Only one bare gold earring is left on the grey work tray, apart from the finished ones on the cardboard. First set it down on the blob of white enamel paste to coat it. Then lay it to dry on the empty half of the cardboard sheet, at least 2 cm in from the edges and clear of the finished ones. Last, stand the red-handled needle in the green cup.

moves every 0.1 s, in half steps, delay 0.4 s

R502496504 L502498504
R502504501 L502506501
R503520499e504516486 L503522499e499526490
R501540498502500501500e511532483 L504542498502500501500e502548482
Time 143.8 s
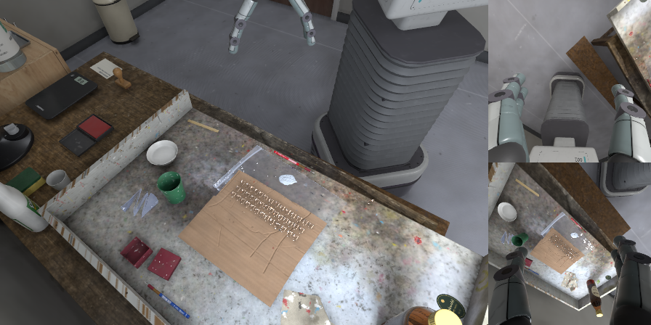C554 R507583383500600500599500514126t500425646i512574647m488574647e507522478 L653584356500600500401500485126t500575645i512426647m488426647e726558406

R502552497e514544485 L504558498e504564476
R504550498e514546490 L501552498e505560477
R502544504e513546494 L501544503e505556477
R502534508e515544495 L502534508e503552478
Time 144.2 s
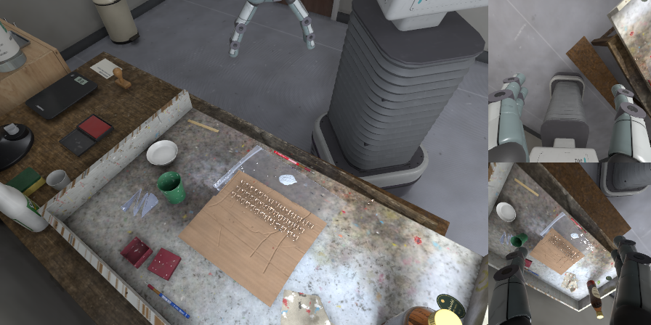C554 R507586383500600500599500514126t500425646i512574647m488574647e507523478 L653588356500600500401500486126t500575645i512426647m488426647e726559406

R501526510e517540497 L501524510e502548479
R502512508498500499500e518536498 L502510508498500499500e499536480
R500500507e513518499 L501496506
hold
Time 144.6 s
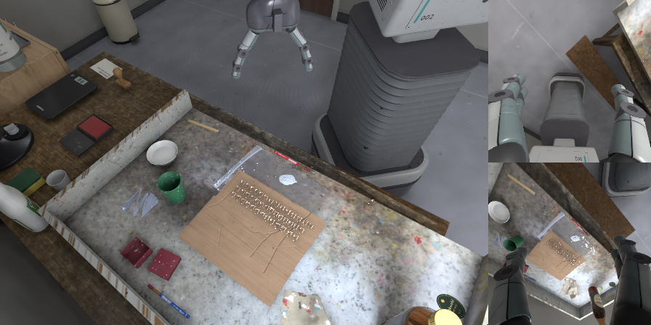C554 R507597382500600501599500514126t500425646i512574647m488574647e511532476 L653600355500600501401500485126t500575645i512426647m488426647e728572401

L501490506
hold
R502500501
R503498499
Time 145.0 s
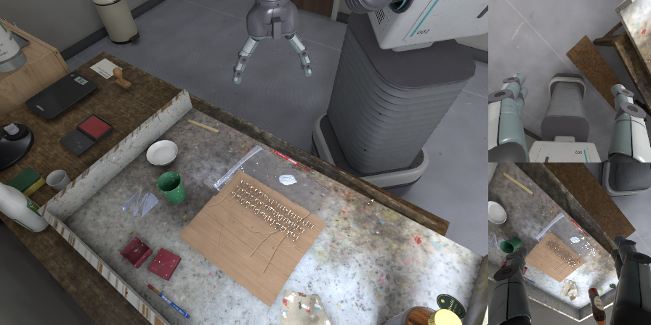C554 R507600383500600500599500514126t500425646i512574647m488574647e514540478 L653602356500600500401500485126t500575645i512426647m488426647e729580398

hold
hold
hold
hold
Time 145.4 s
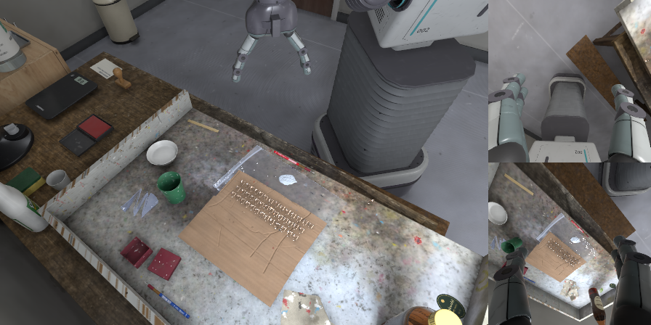C554 R507600383500600500599500514126t500425646i512574647m488574647e514539478 L653601357500600500401500486126t500575645i512426647m488426647e729579398

hold
hold
hold
hold
R512504496500486500500t500505500i500495500m500495500e478520486
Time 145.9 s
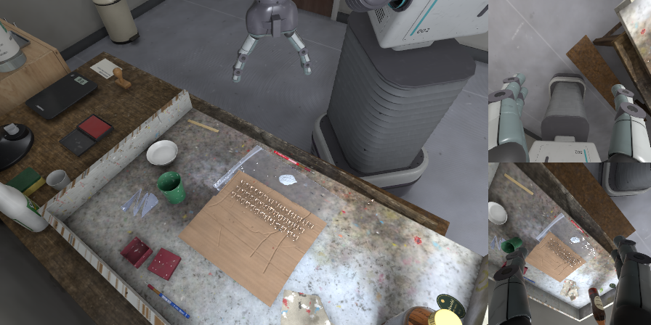C554 R507600383500600500599500514126t500425646i512574647m488574647e514539478 L653601356500600500401500486126t500575645i512426647m488426647e729579398

R525512488500470500500t500510500i500490500m500490500e457542479
R539522478500450500500t500511500i500489500m500489500e439566465
R547528469500436500500t500510499i500489499m500489499e444560454
R555532467500426500500t500508500i500489500m500489500e460546445
R561532466500422500500t500506500i500489500m500489500
R562536464500420500500t500505500i500488500m500488500
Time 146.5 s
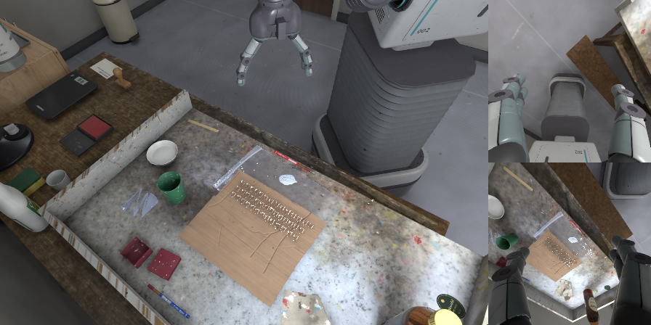C554 R509601382500600500597500524121t500430646i512568647m488568647e510543477 L653601357500600500401500486126t500575645i512426647m488426647e729579398

R560536463498420499500t500506500i500489499m500489499
R559536465498422499500t500507500i500489494m500489494 L501498503
R558534466498422499500t500508499i500488488m500488488
R555536467500422500500t500509499i500487486m500487486
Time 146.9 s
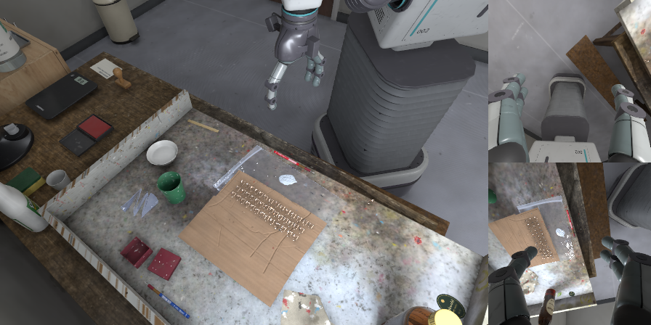C554 R521609374500600501568499574094t500442646i512553647m488553647e500555464 L653601356500600500401500486126t500575645i512426647m488426647e729579398

R555538467499422502500t500509495i500489489m500489489
R555542467498420499500t500510492i500490495m500490495
R551540469498422499500t500510488i500491498m500491498
R549542473498420499500t500512488i500495499m500494499
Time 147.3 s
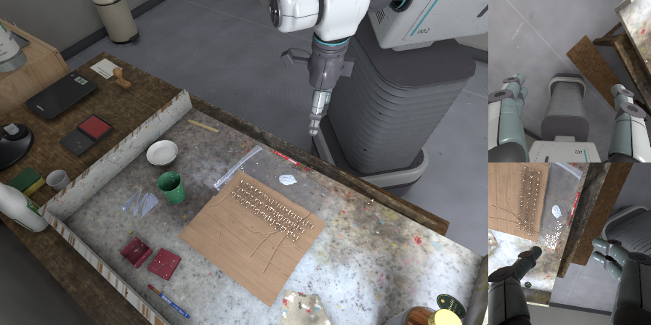C554 R533617366500600501517499599069t500450645i512537639m488537639e497563451 L653601356500600500401500486126t500575645i512426647m488426647e729579398

R548544471498418499500t500510492i500495500m500495500
R546548473498420499500t500508496
R544550474498420499500t500506499
R543550475498420499500t500505500
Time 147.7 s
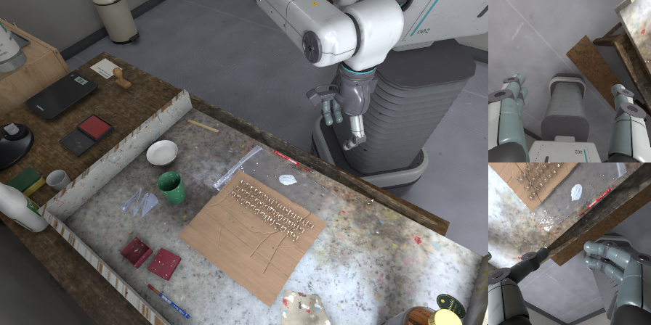C554 R544627358499600501460499592044t500464635i512525631m488525631e498565439 L653601356500600500401500486126t500575645i512426647m488426647e729579398

R540550479498420499500
R538552479500420500500t500504499i500498499m500498499
R535554480500422500500t500501500i500499500m500499500
R534552481499426497500t500502499i500497499m500497499
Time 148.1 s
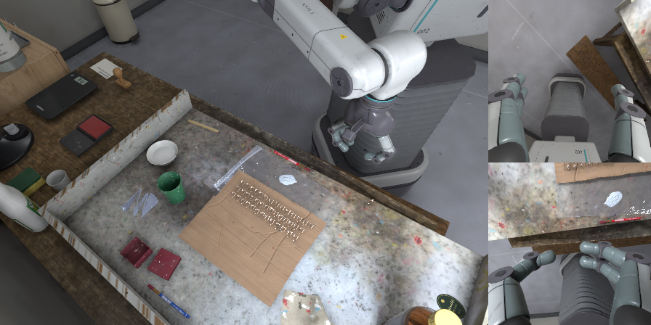C554 R553637352499600501416499555030t500474629i512521631m488521631e502563428 L653601356500600500401500486126t500575645i512426647m488426647e729579398

R530548484499432497500t500501500i500501500m500501500
R523538487498444499500i500501500m500501500
R517526492498460499500
R508512498498478499500
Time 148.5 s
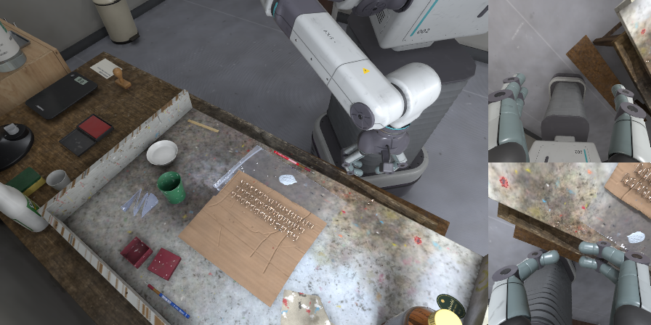C554 R561649347499600501400499501026t500477629i512520631m488520631e508563418 L653601356500600500401500486126t500575645i512426647m488426647e729579398

R503502502
hold
hold
hold
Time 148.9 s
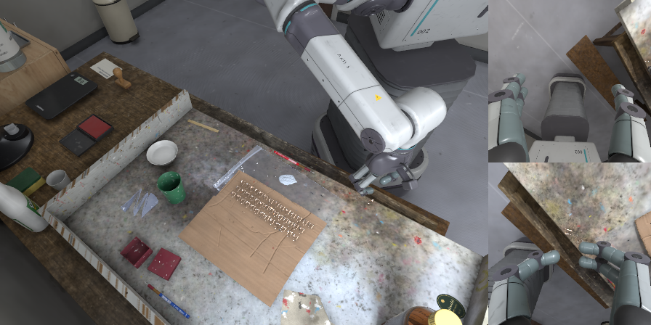C554 R566657344500600501406500465025t500478629i512520630m488520630e510564413 L653601356500600500401500486126t500575645i512426647m488426647e729579398

hold
hold
R501492503
R502492504
R502494504
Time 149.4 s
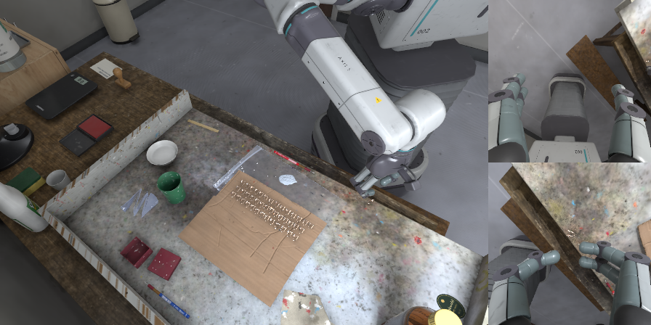C554 R566657344500600500407500464025t500478629i512520630m488520630e510564413 L653602356500600500401500486126t500575645i512426647m488426647e729579398

hold
R501496503
hold
R501508503
R502526501
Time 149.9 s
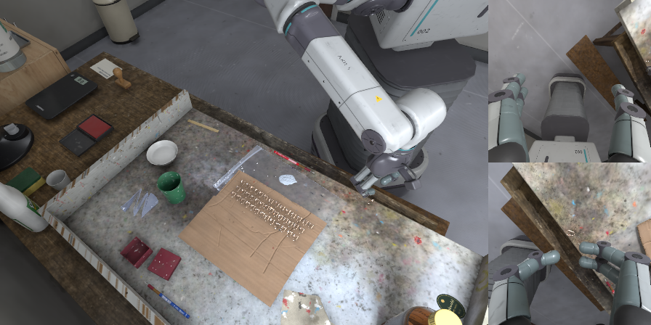C554 R566657344500600500407500464025t500478629i512520630m488520630e510564413 L653602356500600500401500486126t500575645i512426647m488426647e729579398

R502542501
R503550499
R502546501
R502534501
R502522504
R502512504
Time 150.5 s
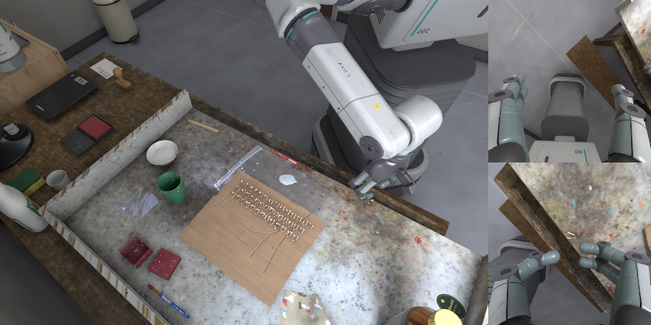C554 R566662344500600500407500464025t500478629i512520630m488520630e511565411 L653601356500600500401500486126t500575645i512426647m488426647e729579398

R501506503
hold
hold
R501494503
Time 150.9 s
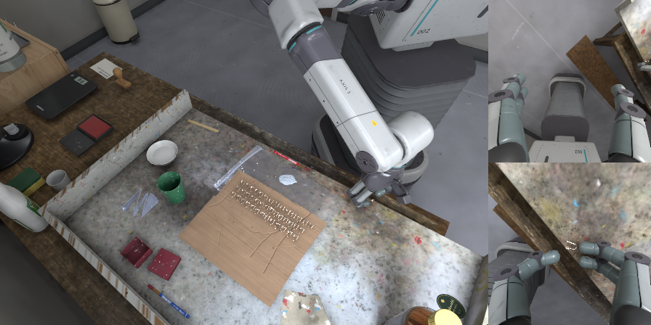C554 R566671344500600500407500464025t500478629i512520630m488520630e513567408 L653601356500600500401500486126t500575645i512426647m488426647e729579398

R501490503m500501501
R500490500
R501492498
R500494500
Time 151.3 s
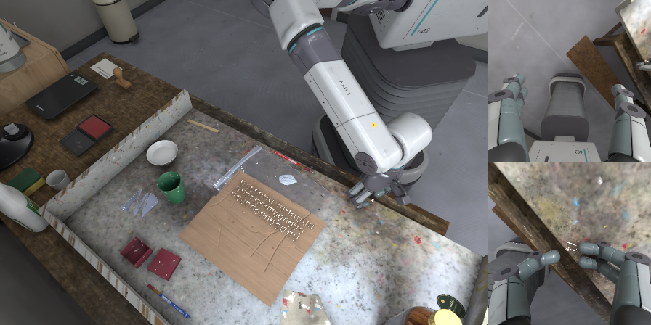C554 R566671344500600500407500464025t500478629i512520630m488520630e513567408 L653601357500600500401500486126t500575645i512426647m488426647e729579398

hold
hold
hold
Rt500505500i500495500m500495500
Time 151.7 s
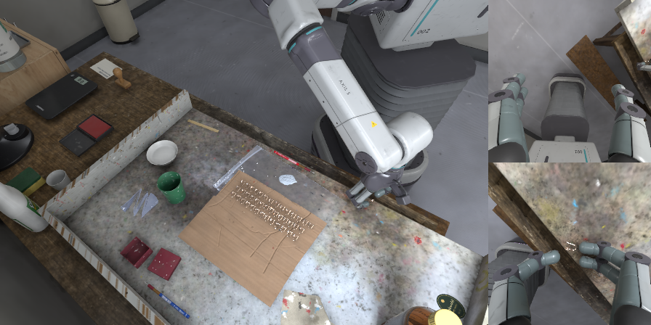C554 R566670344500600500407500464025t500478629i512521630m488521630e513567408 L653601356500600500401500486126t500575645i512426647m488426647e729579398

hold
Ri500495500m500495500
Rt500503500i500495500m500495500
Ri500495500m500495500
Rt500503500i500495500m500495500
Rt500503500i500495500m500495500
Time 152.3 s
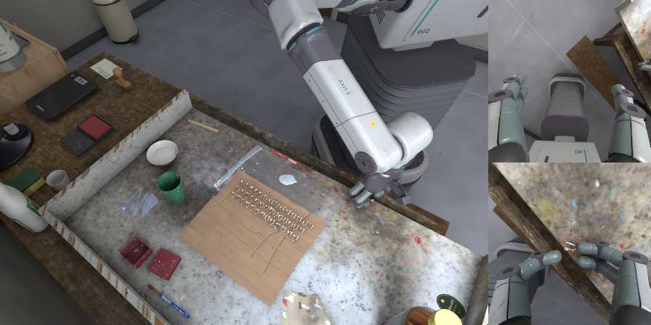C554 R566670344500600500407500464019t500481629i512518630m488518631e512567408 L653601356500600500401500486126t500575645i512426647m488426647e729579398

Rt500504500i500495500m500495500
Rt500504500i500495500m500495500
Rt500504500i500495500m500495500
Rt500504500m500496500
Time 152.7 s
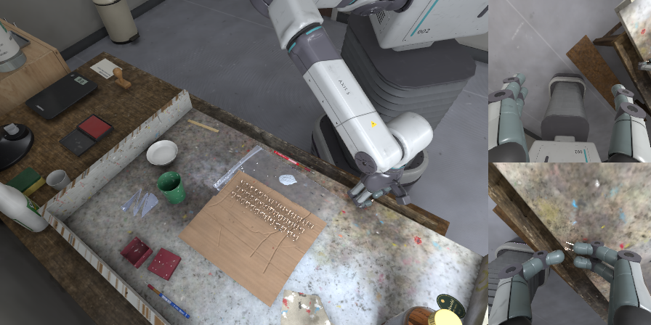C554 R566670344500600500407500464009t500485629i512511630m488512631e512567408 L653601356500600500401500486126t500575645i512426647m488426647e729579398

Rt500504500
Rt500504500
Rt500500499m500499499
Rt500500498i500497498
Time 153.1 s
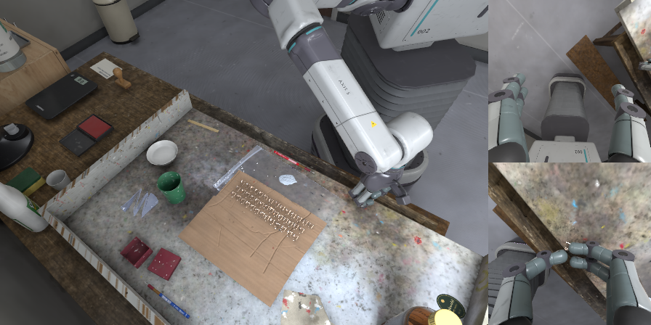C554 R566670344500600500407500464000t500489629i512506631m488507631e512567408 L653601356500600500401500486126t500575645i512426647m488426647e729579398

Rt500501498i500496498m500498499
hold
R502494501t500502500
R502488501
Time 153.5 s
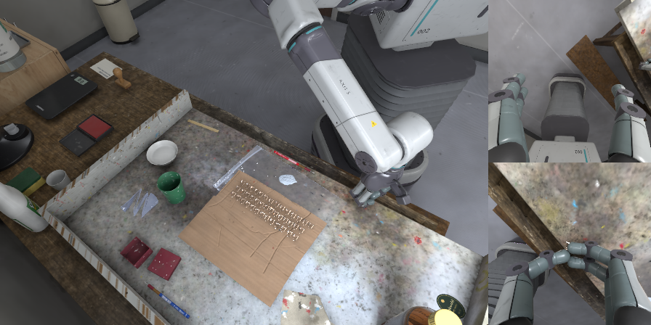C554 R566670344500600500407500464000t500491629i512505631m488504630e512567408 L653601356500600500401500486126t500575645i512426647m488426647e729579398

R501480503
R501476503
R501472503
R502470501
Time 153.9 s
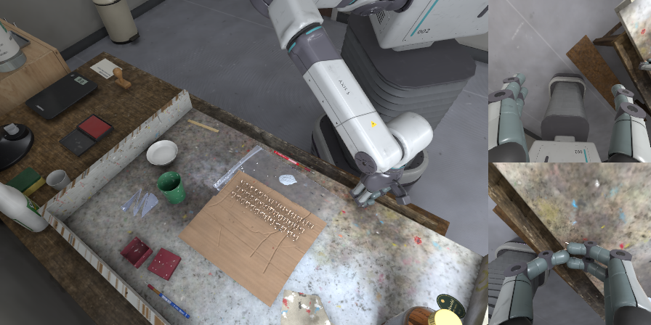C554 R566670344500600500407500464000t500491629i512505631m488503630e512567408 L653601356500600500401500486126t500575645i512426647m488426647e729579398

R502474504
hold
hold
hold
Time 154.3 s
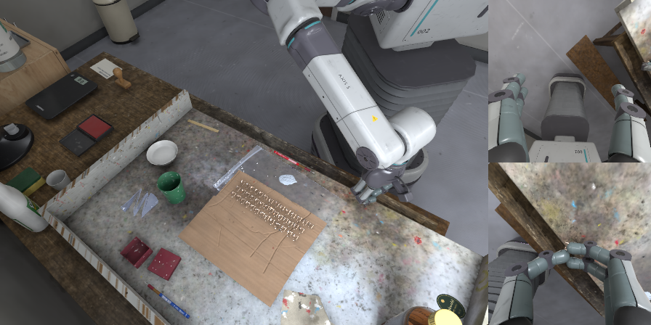C554 R566665343500600500407500464000t500491630i512505631m488503630e512565410 L653601356500600500401500486126t500575645i512426647m488426647e729579398

R500496500
R495494504500506500500
R485492509500520500500
R470490514499536502500
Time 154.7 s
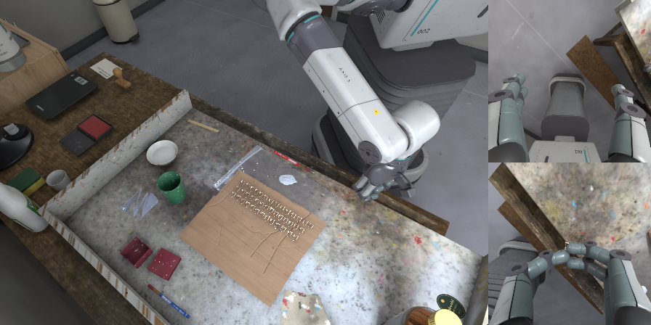C554 R566663344500600500407500464000t500491630i512505631m488503630e511565411 L653601356500600500401500486126t500575645i512426647m488426647e729579398

R455486518499554502500
R444486523500566500500e470512538
R440488525500574500500e465522542
R437492526500578500500
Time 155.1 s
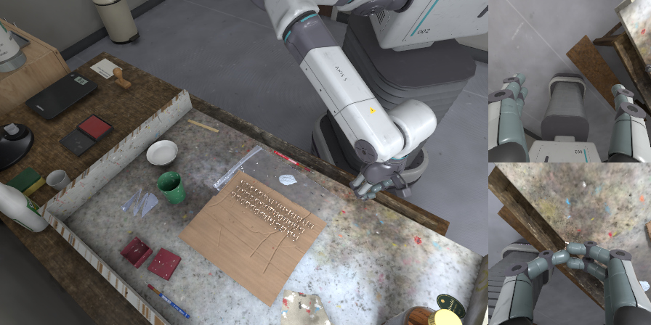C554 R564663344500600500404500473000t500491630i512505631m488503630e511565412 L653602356500600500401500486126t500575645i512426647m488426647e729579398

R435494526502580501500
R435496526502578501500
R436496525501576503500
R435496526501578503500
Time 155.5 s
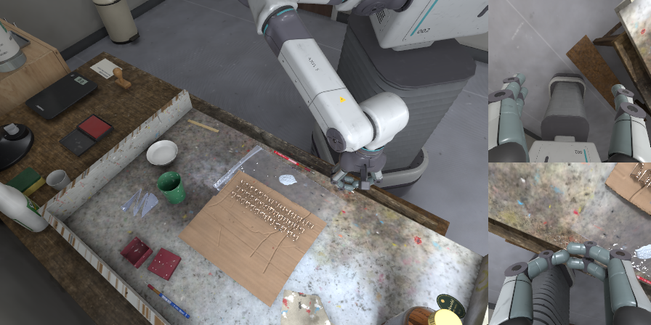C554 R550661349500600500404500528000t500491630i512505631m488503630e501569424 L653601356500600500401500486126t500575645i512426647m488426647e729579398

R436494528499578502500e484516542
R435494529499580502500e495480540
R434492528501578503500e504452534
R441504528502570501500
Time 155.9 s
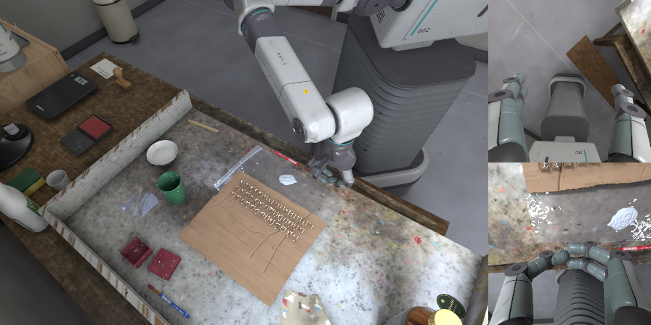C554 R538661353500600500428500570000t500491630i512505631m488503630e496575432 L653602356500600501401500486126t500575645i512426647m488426647e729579398

R451516520502560501500
R466526516500540500500
R485528509500518500500
R497524505
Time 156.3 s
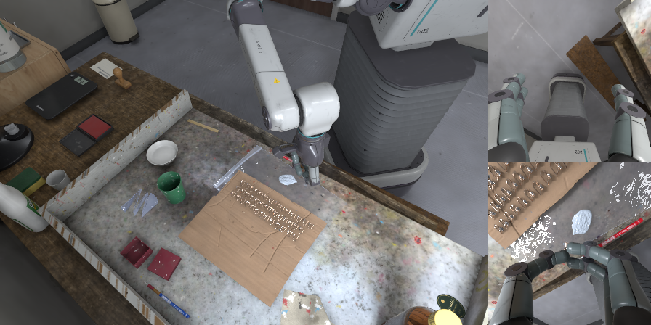C554 R525661358500600500478500597000t500491630i512504631m488503630e494572442 L653601356500600500401500485126t500575645i512426647m488426647e729579398

R502516504
R503508502499500502500
hold
hold
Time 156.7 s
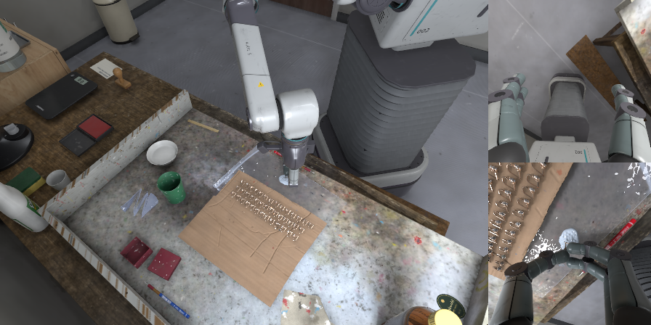C554 R519667360500600500502500600000t500491630i512504631m488503630e495569444 L653602356500600500401500486126t500575645i512426647m488426647e729579398

hold
Rt500501499i500499499
Rt500499500i500499500
Ri500501500m500501500
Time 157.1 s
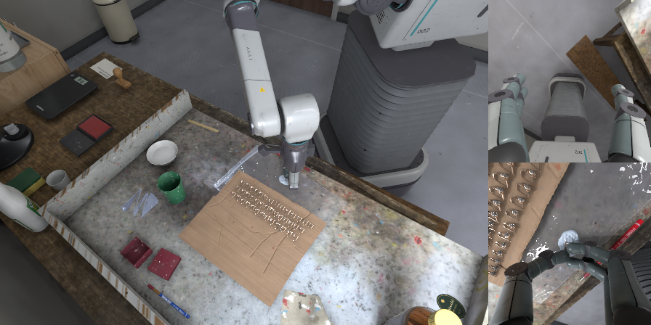C554 R519669360499600500502500600000t500491630i512504631m488503630e495571443 L653601356500600500401500486126t500575645i512426647m488426647e729579398

Rt500498500i500502500m500502500
Rt500496500i500506500m500507500
Rt500493500i500510500m500511501
Rt500495500
hold
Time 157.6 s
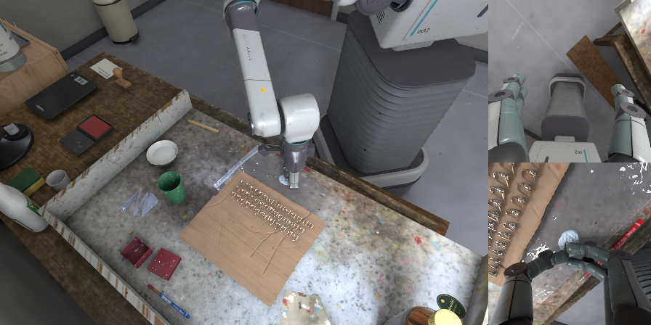C554 R519669360499600500502500600000t500490630i512505631m488503630e495571443 L653601356500600500401500486126t500575645i512426647m488426647e729579398

Rm500503500
hold
hold
hold
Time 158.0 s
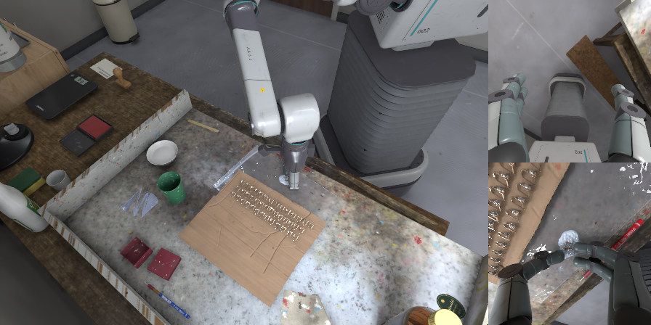C554 R519669360499600500502500600012t500484630i512513631m488513631e495571443 L653601356500600500401500486126t500575645i512426647m488426647e729579398

hold
R502498504
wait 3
Rt500506500i500495500m500495500
hold
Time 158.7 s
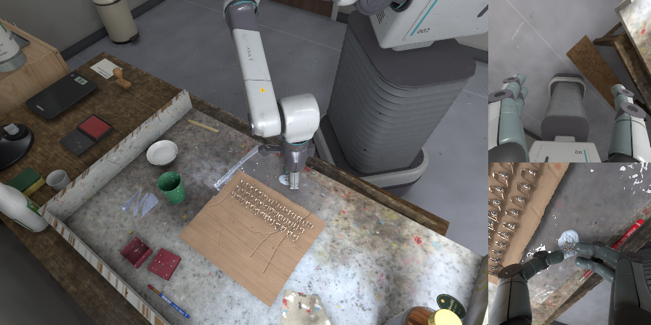C554 R519669360499600500502500600014t500484630i512515631m488515630e495571443 L653601356500600500401500486126t500575645i512426647m488426647e729579398

Ri500495500m500495500
Rt500504500i500495500m500495500
Rt500503500i500495500m500495500
Rt500504500i500495500m500495500
Rt500500499i500499500m500499500
Rt500502498i500498499m500498499
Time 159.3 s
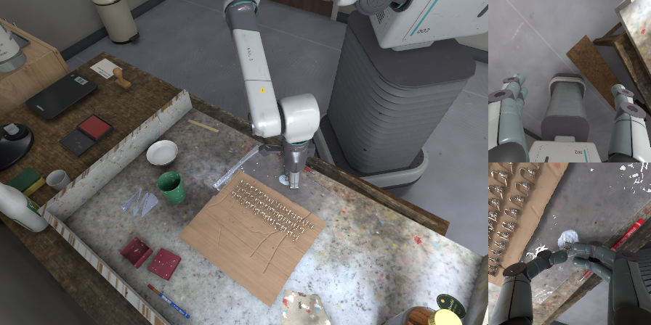C554 R519669360499600500502500600003t500489630i512510631m488510631e495571443 L653601356500600500401500486126t500575645i512426647m488426647e729579398

hold
Rt500502499
hold
hold
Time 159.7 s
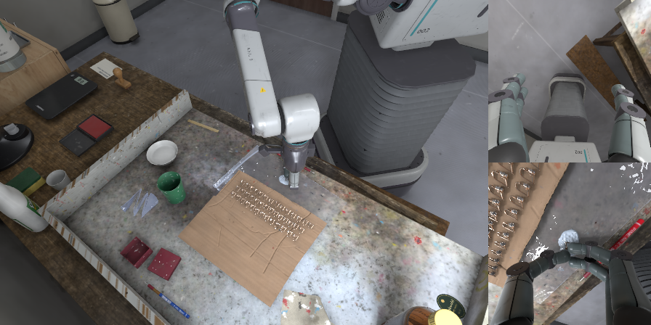C554 R519669360499600500502500600000t500492630i512506631m488506631e495571443 L653601356500600500401500486126t500575645i512426647m488426647e729579398

R501492506
R502486508
R503480509
R504476508
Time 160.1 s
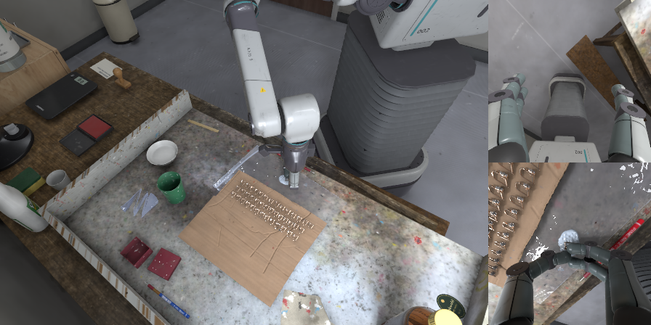C554 R519669360499600500502500600000t500494628i512505630m488505630e495571443 L653601356500600500401500486126t500575645i512426647m488426647e729579398

R504470508
R504468508
R503476507
hold
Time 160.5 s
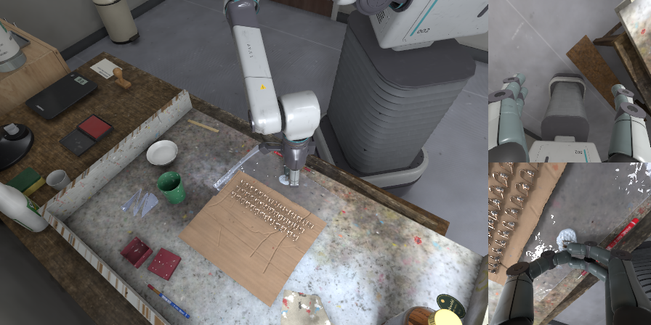C554 R519667361499600500502500600000t500494628i512505630m488505630e495569444 L653601356500600500401500486126t500575645i512426647m488426647e729579398

R501496503
hold
R501496503
R501498503500494500500t500498500i500501500m500502500
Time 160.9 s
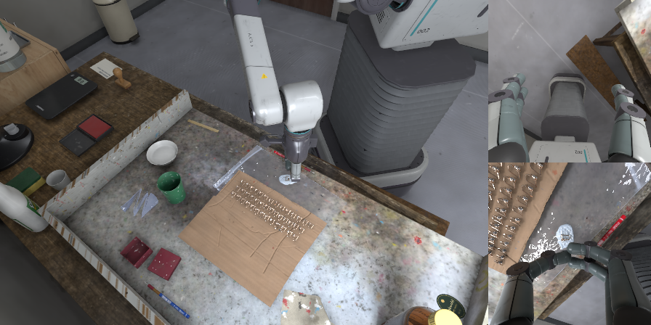C554 R520662362499600500502500600000t500494628i512505630m488505630e496566446 L653601356500600500401500486126t500575645i512426647m488426647e729579398

R499500502500486500500t500494501i500506500m500506500
R498504499500478500500t500491501i500509500m500509500
R498508499500472500500i500509501m500508501
R498510499500468500500
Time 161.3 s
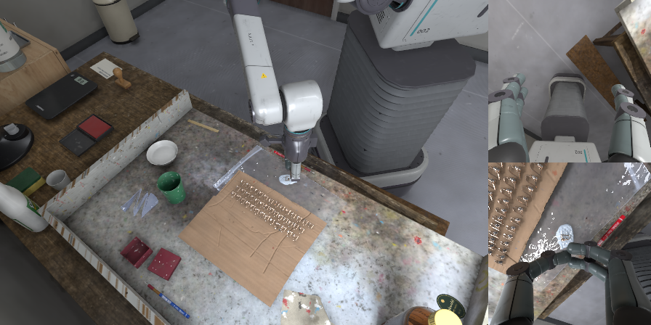C554 R520662362499600500502500600000t500494628i512505630m488505630e496566446 L653602356500600500401500486126t500575645i512426647m488426647e729579398

R498508499500470500500
R500508500500476500500i500501500
R499510502500482500500
R499512502
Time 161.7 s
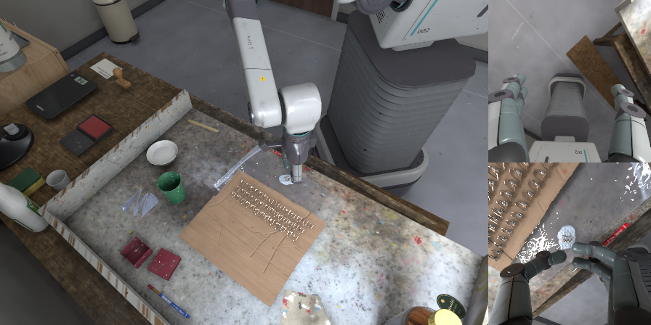C554 R519664362500600500485500599011t500485629i512513631m488513630e495568445 L653602356500600500401500486126t500575645i512426647m488426647e729579398

R501512503
R501508503
hold
hold
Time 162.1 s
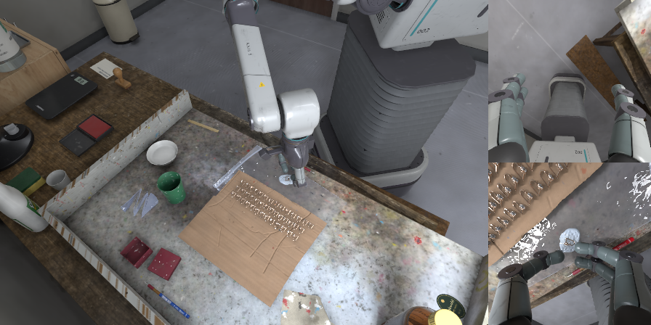C554 R519667361500600501469499595013t500484629i512515631m488514631e494571444 L653601356500600500401500486126t500575645i512426647m488426647e729579398

hold
R502498501
hold
R499498502
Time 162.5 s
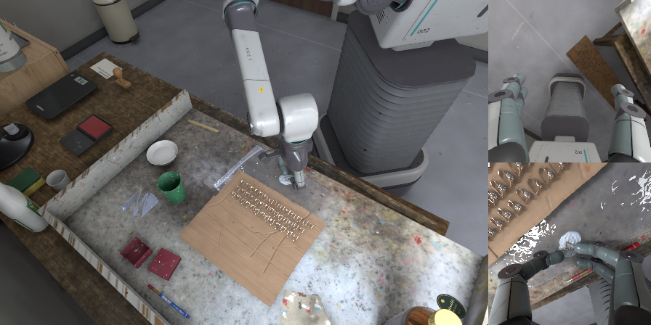C554 R519669361500600501469499595013t500484629i512515631m488514631e494572444 L653601356500600500401500486126t500575645i512426647m488426647e729579398

hold
R501496503
hold
Rt500503500i500497500m500497500
Rt500505500i500495500m500495500
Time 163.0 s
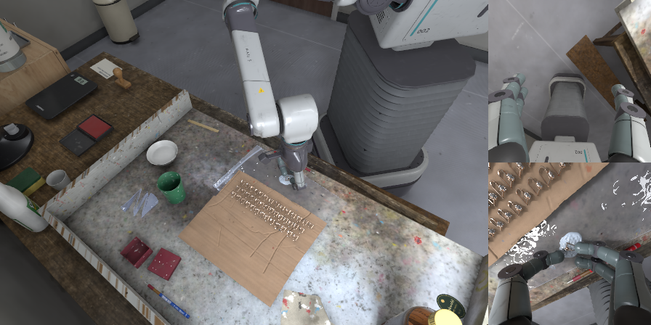C554 R518669361500600501469499595013t500484629i512515631m488514631e494572444 L653602356500600500401500486126t500575645i512426647m488426647e729579398

Rt500505500i500495500m500495500
Rt500504500i500495500m500495500
Rt500503500i500495500m500495500
Rt500503500i500495500m500495500
Rt500504500i500496500
Rt500502500i500499500m500499500
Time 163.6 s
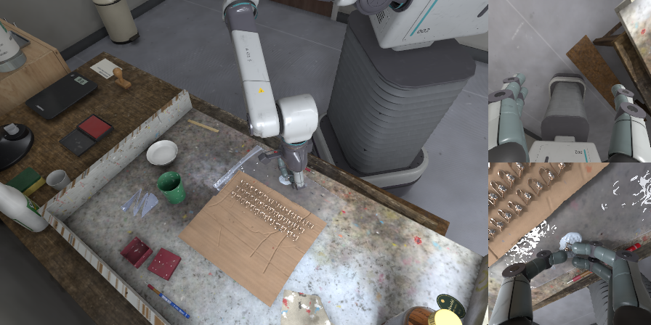C554 R518669361500600501469499595004t500489629i512510631m488510631e494572444 L653601356500600500401500486126t500575645i512426647m488426647e729579398

Rt500501499i500498499m500498499
hold
Rt500501499i500497498m500498499
hold
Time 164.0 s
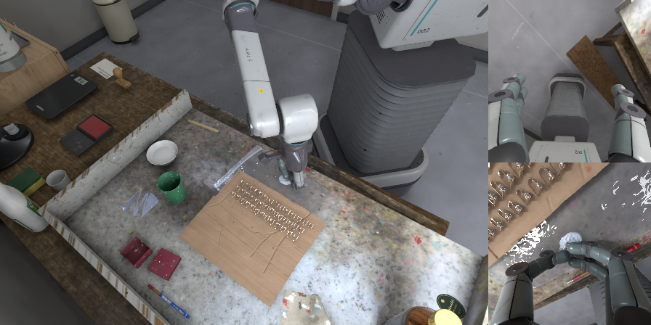C554 R518669361500600501469499595000t500492630i512506631m488505631e494572444 L653601356500600500401500486126t500575645i512426647m488426647e729579398

hold
hold
hold
hold
